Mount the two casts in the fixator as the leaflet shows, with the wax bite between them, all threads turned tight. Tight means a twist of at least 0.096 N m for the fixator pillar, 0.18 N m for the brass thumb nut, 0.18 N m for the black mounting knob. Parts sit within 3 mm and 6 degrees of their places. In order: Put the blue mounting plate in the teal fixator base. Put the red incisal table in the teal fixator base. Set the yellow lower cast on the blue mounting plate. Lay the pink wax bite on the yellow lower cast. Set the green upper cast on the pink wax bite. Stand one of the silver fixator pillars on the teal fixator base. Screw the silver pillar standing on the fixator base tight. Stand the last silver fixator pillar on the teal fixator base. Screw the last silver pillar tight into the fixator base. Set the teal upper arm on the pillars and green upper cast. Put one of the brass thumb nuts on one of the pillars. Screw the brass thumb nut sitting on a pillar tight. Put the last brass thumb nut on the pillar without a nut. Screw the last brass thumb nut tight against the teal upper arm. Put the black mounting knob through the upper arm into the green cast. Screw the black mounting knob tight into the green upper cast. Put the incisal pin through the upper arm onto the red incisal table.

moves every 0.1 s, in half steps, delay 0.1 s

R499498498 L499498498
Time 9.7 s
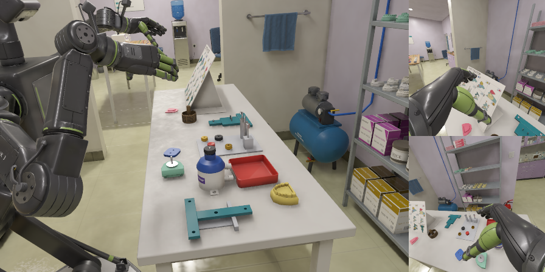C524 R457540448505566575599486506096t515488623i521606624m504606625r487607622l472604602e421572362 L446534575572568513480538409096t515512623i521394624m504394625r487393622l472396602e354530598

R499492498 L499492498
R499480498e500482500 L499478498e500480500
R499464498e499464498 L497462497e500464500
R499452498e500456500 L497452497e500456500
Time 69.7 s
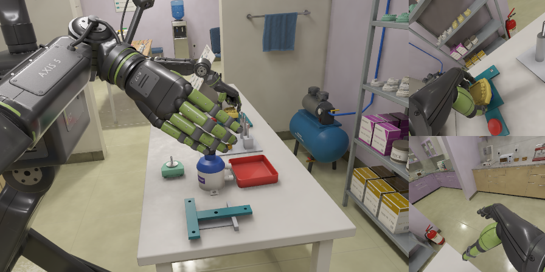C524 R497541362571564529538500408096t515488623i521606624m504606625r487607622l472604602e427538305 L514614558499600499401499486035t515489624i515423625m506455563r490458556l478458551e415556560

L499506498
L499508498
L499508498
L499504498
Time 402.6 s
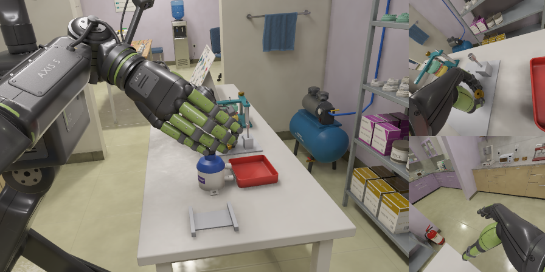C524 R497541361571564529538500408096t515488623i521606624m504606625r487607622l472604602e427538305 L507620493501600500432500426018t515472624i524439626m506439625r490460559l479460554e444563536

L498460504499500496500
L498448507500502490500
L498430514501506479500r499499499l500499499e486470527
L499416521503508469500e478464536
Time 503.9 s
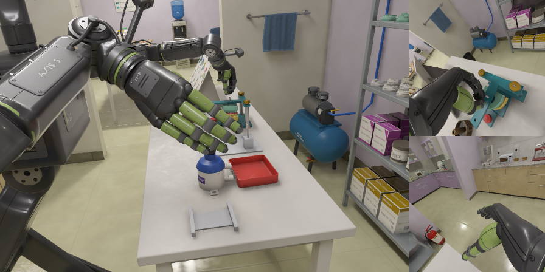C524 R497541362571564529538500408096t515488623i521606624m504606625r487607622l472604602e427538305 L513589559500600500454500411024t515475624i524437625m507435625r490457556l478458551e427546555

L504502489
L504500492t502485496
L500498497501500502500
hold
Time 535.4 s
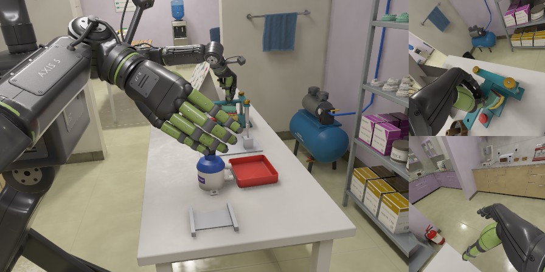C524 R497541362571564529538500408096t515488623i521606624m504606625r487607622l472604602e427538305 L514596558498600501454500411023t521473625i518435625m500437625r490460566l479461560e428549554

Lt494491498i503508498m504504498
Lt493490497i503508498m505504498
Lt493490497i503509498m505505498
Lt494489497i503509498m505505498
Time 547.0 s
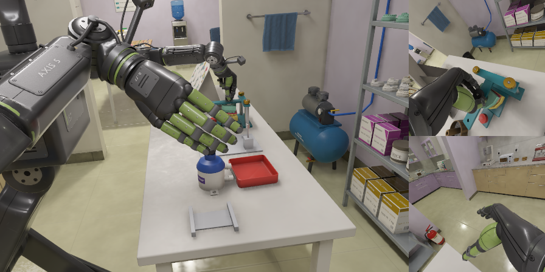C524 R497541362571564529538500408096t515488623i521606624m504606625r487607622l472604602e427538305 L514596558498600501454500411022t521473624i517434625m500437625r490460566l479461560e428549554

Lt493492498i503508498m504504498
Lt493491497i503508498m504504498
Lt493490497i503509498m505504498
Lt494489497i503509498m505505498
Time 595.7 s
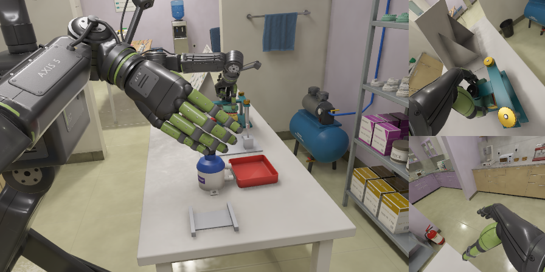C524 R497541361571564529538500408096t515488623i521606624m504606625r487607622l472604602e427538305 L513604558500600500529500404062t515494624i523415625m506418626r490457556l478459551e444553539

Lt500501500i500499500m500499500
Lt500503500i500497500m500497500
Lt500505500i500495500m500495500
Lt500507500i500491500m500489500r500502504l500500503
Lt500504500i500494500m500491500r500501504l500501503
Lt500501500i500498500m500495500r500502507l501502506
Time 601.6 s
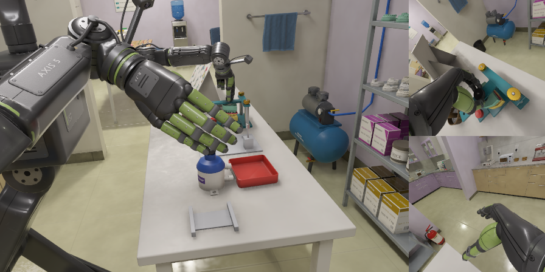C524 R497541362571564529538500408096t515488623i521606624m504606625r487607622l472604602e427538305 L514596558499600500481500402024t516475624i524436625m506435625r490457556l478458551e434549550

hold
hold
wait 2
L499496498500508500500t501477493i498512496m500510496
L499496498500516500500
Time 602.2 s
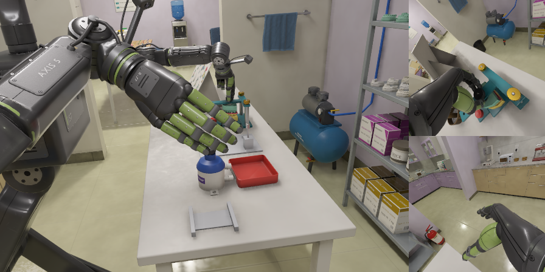C524 R497541362571564529538500408096t515488623i521606624m504606625r487607622l472604602e427538305 L514596558500600500480500402024t515474624i524436625m506435625r490457556l478458551e434549550

L497496500499520498500
L497496500500520497500t502476493
L497496500502518499500
L498494501500516500500
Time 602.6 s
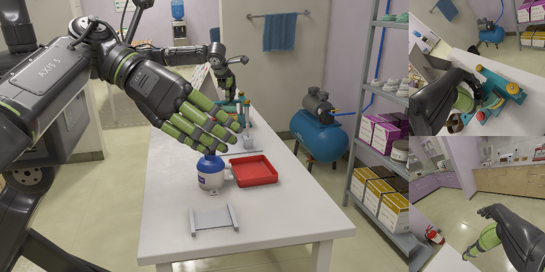C524 R497541362571564529538500408096t515488623i521606624m504606625r487607622l472604602e427538305 L514596558500600500466500406024t515474624i524436625m506435625r490457556l478458551e430549552

L498496501500510500500
hold
hold
L497496500500508500500t502476492m499511496
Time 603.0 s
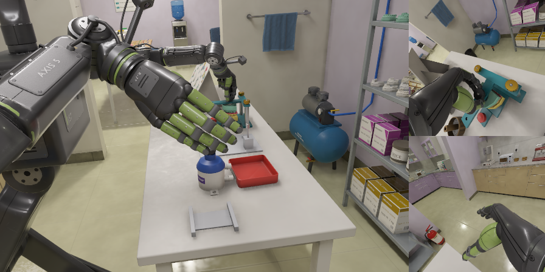C524 R497541362571564529538500408096t515488623i521606624m504606625r487607622l472604602e427538305 L514596558500600500461500408024t515474624i524436625m506435625r490457556l478458551e429549553

L497496500500516500500
L498496501500518500500
L498494501500518500500
L497494500502518499500
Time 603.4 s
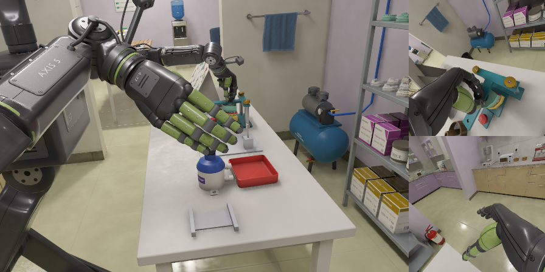C524 R497541362571564529538500408096t515488623i521606624m504606625r487607622l472604602e427538305 L514596558499600500451499413023t516474624i524436625m505436625r490457556l478458551e427549555

L497496500500518497500
hold
hold
hold
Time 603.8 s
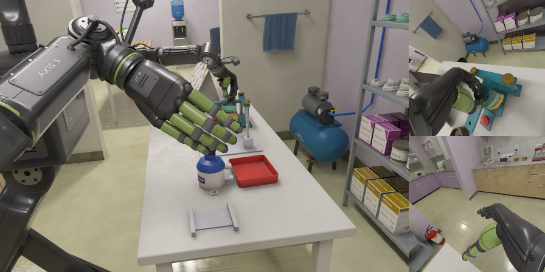C524 R497541362571564529538500408096t515488623i521606624m504606625r487607622l472604602e427538305 L514596558500600500443500418023t516474624i524436625m505436625r490457556l478458551e424550556

L500494500500508500500t500474491i498513496
L500494500500514500500m500511495
L498496501500516500500t500473491
L498496501500516500500
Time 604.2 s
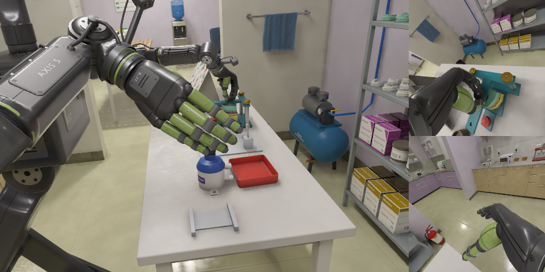C524 R497541362571564529538500408096t515488623i521606624m504606625r487607622l472604602e427538305 L514596558500600500437500422023t516474624i525436625m505436625r490457556l478458551e423549557

hold
hold
L498494501502508499500t500472490i497514495m500512495
L498494501502514499500t501471489
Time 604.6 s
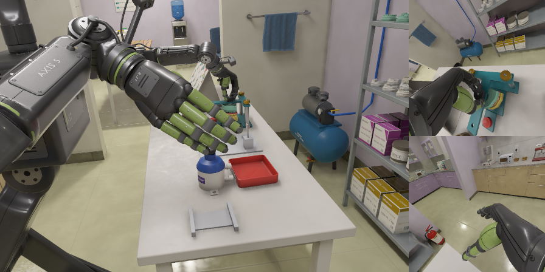C524 R497541362571564529538500408096t515488623i521606624m504606625r487607622l472604602e427538305 L514596558500600500432499426023t516474624i525436625m505436625r490457556l478458551e422549557

L498496501500516500500e489492506
L498494501500516500500i498515495
L498494501t500471489
hold
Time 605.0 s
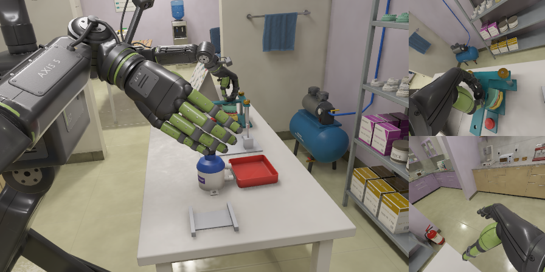C524 R497541362571564529538500408096t515488623i521606624m504606625r487607622l472604602e427538305 L514596558499600500425499434023t516474624i524436625m505436625r490457556l478458551e420549559

hold
L498494501499508498500
L498494501500514497500
L498494501502516499500
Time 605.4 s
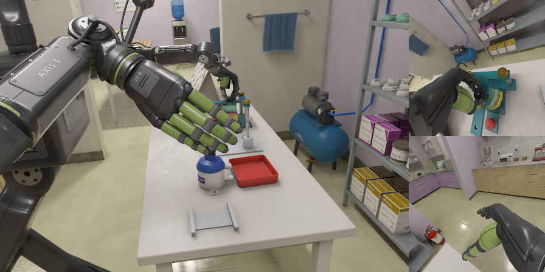C524 R497541362571564529538500408096t515488623i521606624m504606625r487607622l472604602e427538305 L514596558500600499422499437023t516474624i525436625m505436625r490457556l478458551e419549559

L498494501500516500500
L498494501500510500500
hold
hold
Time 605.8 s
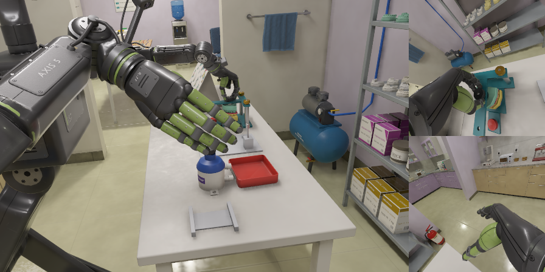C524 R497541362571564529538500408096t515488623i521606624m504606625r487607622l472604602e427538305 L514597558500600500417499444023t516474624i525436625m505436625r490457556l478458551e418549560

L498494501499508498500t500467487i497516494m500514494
L498494501499514498500i497517494
L498494501502516499500
L498494501502516499500
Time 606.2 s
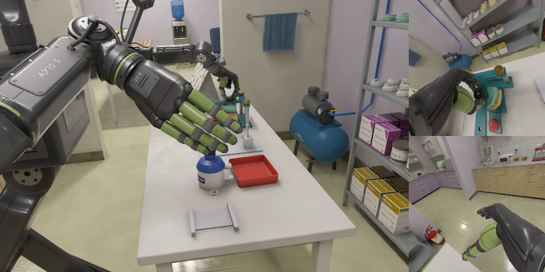C524 R497541362571564529538500408096t515488623i521606624m504606625r487607622l472604602e427538305 L514597558500600499414500450023t516474624i525436625m506436625r490457556l478458551e417549560

hold
hold
hold
L498494501500508500500
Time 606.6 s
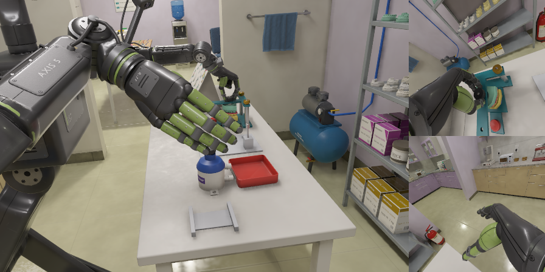C524 R497541362571564529538500408096t515488623i521606624m504606625r487607622l472604602e427538305 L514597558500600500411500454023t516474624i525436625m506436625r490457556l478458551e416549560

L498494501500514500500
L498494501500516500500
L498494501502516499500
L498494501500510497500
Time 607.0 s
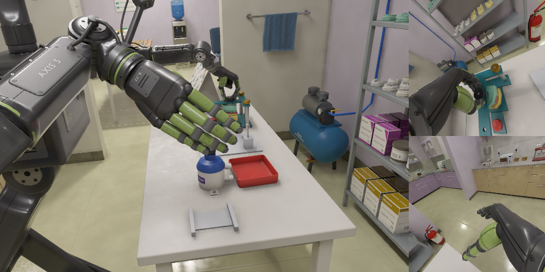C524 R497541362571564529538500408096t515488623i521606624m504606625r487607622l472604602e427538305 L514597558499600500407499463023t516474624i525436625m506436625r490457556l478458551e415549561

hold
hold
L498494501500510500500
L498494501500516500500
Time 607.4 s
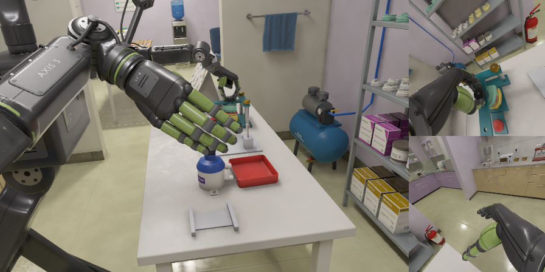C524 R497541362571564529538500408096t515488623i521606624m504606625r487607622l472604602e427538305 L514597558500600500406500466023t516474624i525436625m506436625r490457556l478458551e415549561

hold
L498494501500504500500t498467487
hold
hold
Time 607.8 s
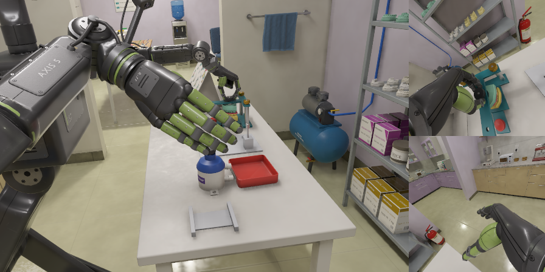C524 R497541362571564529538500408096t515488623i521606624m504606625r487607622l472604602e427538305 L514597558500600500404499472023t517474624i525436625m506436625r490457556l478458551e414549561

L498494501502506499500
L498494501500510497500
L498494501499508498500
hold
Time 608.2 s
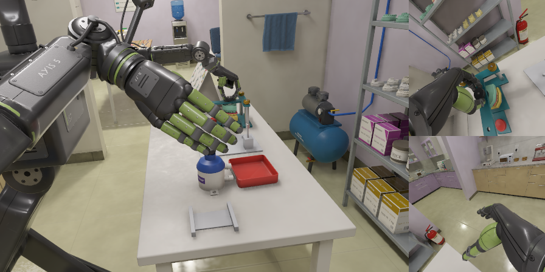C524 R497541362571564529538500408096t515488623i521606624m504606625r487607622l472604602e427538305 L514597558500600500403500476023t517474624i525436625m506436625r490457556l478458551e414549561

hold
Lt497474491i497513496m500510496
Lt499491498i499504499m500504499
Lt500501500i500499500m500499500
Lt500503500i501497500m500497500
Lt499504500i500495500m500495500
Lt498508500i500490500m500490500r500502504l501502503
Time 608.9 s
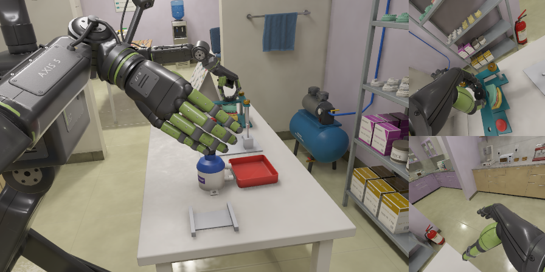C524 R497541362571564529538500408096t515488623i521606624m504606625r487607622l472604602e427538305 L514596558500600500403500476028t518477624i525434626m505434625r490457556l478458551e414549561

Lt497507500i499492500l500501503
Lt498503500m501495500r500502507l501502505
Lt499499500r500500504l500501503
Lr500500504
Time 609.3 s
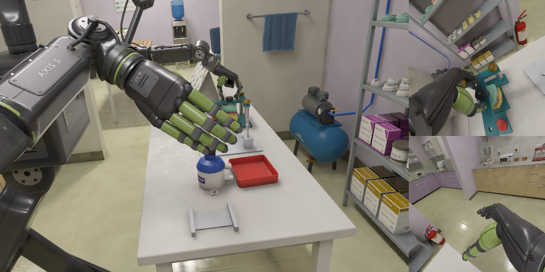C524 R497541362571564529538500408096t515488623i521606624m504606625r487607622l472604602e427538305 L514596558500600500403500477044t515484624i524425626m506425625r490459560l478460555e414549561

Ll500500502
Lr500500502
Lr500500502
Ll501500502
Lr500501501
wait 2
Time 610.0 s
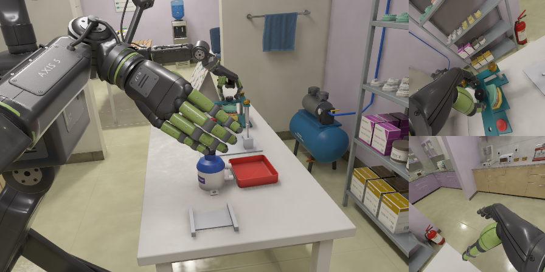C524 R497541362571564529538500408096t515488623i521606624m504606625r487607622l472604602e427538305 L514596558500600499403500477043t515482625i524424626m506425625r490460566l479461560e414549561

L499498498
L497498497
hold
L497498500
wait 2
Lt500495500i500506500m500505500
L497500500
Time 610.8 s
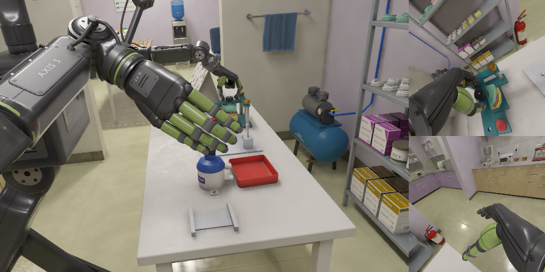C524 R497541362571564529538500408096t515488623i521606624m504606625r487607622l472604602e427538305 L514596558500600499403500477043t515482625i524424626m506425625r490460566l479461560e414549561

Lt500495500i500506500m500506500
Lt500495500i500506500m500505500
Lt500495500i500506500m500505500
Lt499500500i500507500m500506500
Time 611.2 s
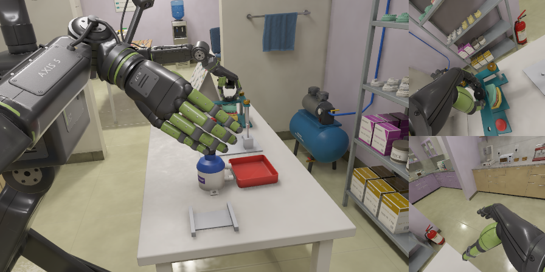C524 R497541362571564529538500408096t515488623i521606624m504606625r487607622l472604602e427538305 L514597558500600499403500477030t515477625i524432626m506432626r490460566l479461560e414549561

Lt500501500i500502500m500503500
Lt500492498i499505498m500503498r500500499l500500499
Lt501484496i498507497m500505497r500500497l500500497
Lt502479495i498509497m499507497
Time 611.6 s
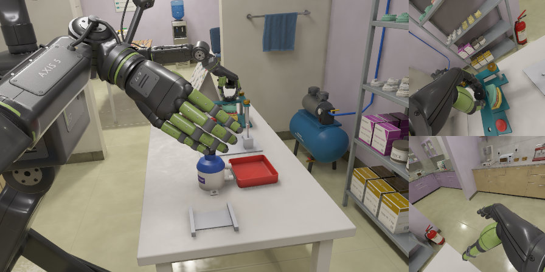C524 R497541362571564529538500408096t515488623i521606624m504606625r487607622l472604602e427538305 L514597558500600500403500477027t515477625i524435626m506435626r490460566l479461559e414549561

Lt502481495r500500497l501500497
Li499510497r500500497
Ll501499498
Lr500500497l500499498
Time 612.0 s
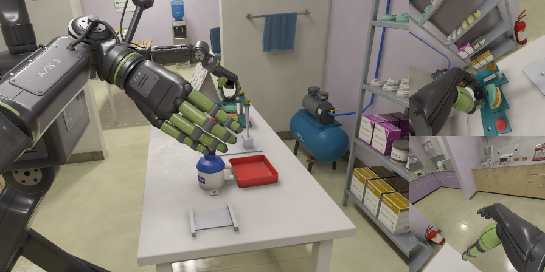C524 R497541362571564529538500408096t515488623i521606624m504606625r487607622l472604602e427538305 L514597558500600499403500477024t515474624i524435626m506435625r490460561l479460555e414549561

Lt502485496i499509498m500506498l500500498
L499496498500492500500t502480494i498511497m500508497r500499497l500500498
L499496498500480500500t503476493i498513496m500510496l500499498
L499496498500472500500i497514496m500511496r500499498
L499496498500468500500t504475493r500499498l500499499
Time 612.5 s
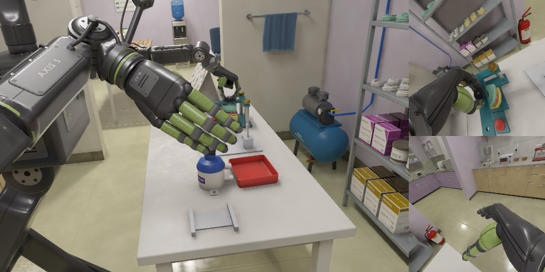C524 R497541362571564529538500408096t515488623i521606624m504606625r487607622l472604602e427538305 L514597558500600499405500470024t514474624i524435626m506435625r490459558l479459552e414549561

L497496500500468500500t505475492l500499499
L498496501500468500500t507472490i498515495m500513495r499499499e513492494
L497498503500474500500t509469488i497516494m500515493r499498499
Lt511466487i497517494m499516493
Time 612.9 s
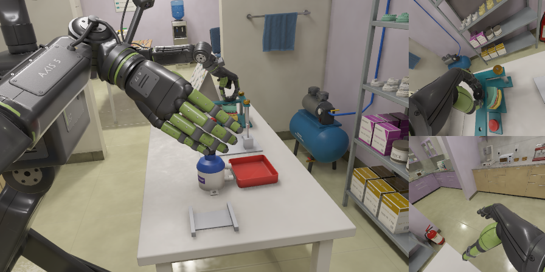C524 R497541362571564529538500408096t515488623i521606624m504606625r487607622l472604602e427538305 L514597558500600499415500448023t510474624i524437626m506435625r490458556l478458551e417549560

hold
hold
L498496501501486502500t512466487
L498498501501474502500
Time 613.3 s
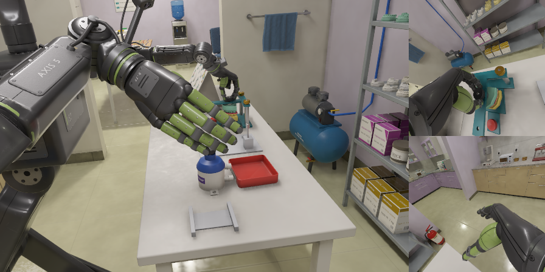C524 R497541361571564529538500408096t515488623i521606624m504606625r487607622l472604602e427538305 L514597558501600500417500444022t511473624i525437626m506435625r490457556l478458551e417548560

L498498501500480500500
hold
hold
L497498500498490501500
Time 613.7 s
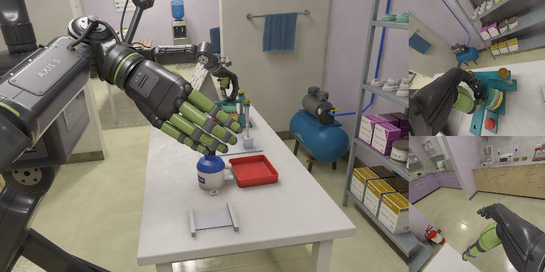C524 R497541361571564529538500408096t515488623i521606624m504606625r487607622l472604602e427538305 L514597558500600500425500434023t514474624i525436626m506436625r490457556l478458551e419549559

L497498500498482501500
L497498500500486500500t509466486i496518493
hold
L499498498
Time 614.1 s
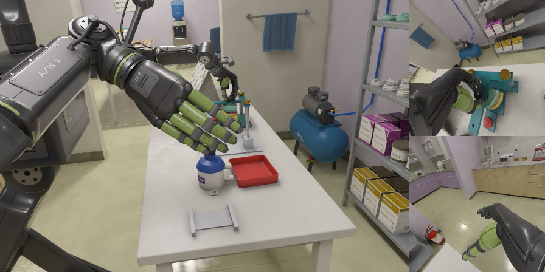C524 R497541362571564529538500408096t515488623i521606624m504606625r487607622l472604602e427538305 L514597558500600500431500428023t515474625i525436626m506436625r490457556l478458551e421549558

hold
hold
hold
hold
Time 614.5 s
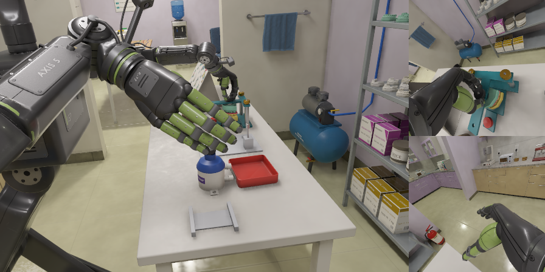C524 R497541362571564529538500408096t515488623i521606624m504606625r487607622l472604602e427538305 L514597558500600500431500427023t517474624i524435626m505436625r490457556l478458551e421549558

L500498497
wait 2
Lt503482495i498510497m500507497
Lt500499500i500501500m500501500
Lt500502500i500498500m500498500
Lt501503500i500496500m500496500
Lt501508499i500489499m500490499r500501502l500501501
L499498498t500520499i500479499m500476499r501503503l501502505
Lt499523500i500476500m501474500r500501505l500501503
